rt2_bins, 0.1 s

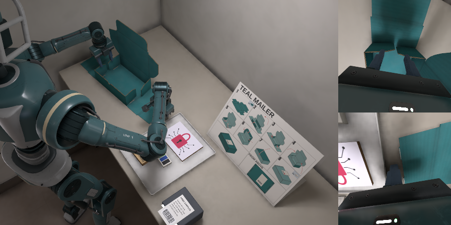R 461 -262 12, 0 0 -100, 18 98 0, 0. L 554 152 83, 5 -1 -100, 96 -29 5, 54. Base. Camera -225 -775 1234, 48 33 -81, 55 -83 -2

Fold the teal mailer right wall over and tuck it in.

0 132 130 130 129 128 130 255 128 128 128 128 128 128 130 128 128 128
